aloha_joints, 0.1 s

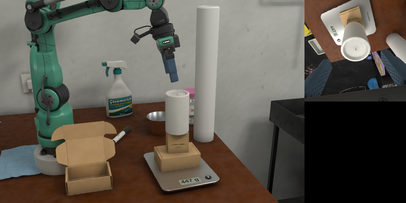R joints 34 -3 76 3 78 -16, 273 -169 1086, 20 -6 -98, 30 95 0, 76. Camera -92 -892 1293, 37 87 -33, 92 -40 -2
[0.587, -0.044, 1.333, 0.057, 1.369, -0.283, 1.00]

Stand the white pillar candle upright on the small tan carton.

[0.588, -0.044, 1.327, 0.058, 1.369, -0.284, 1.00]
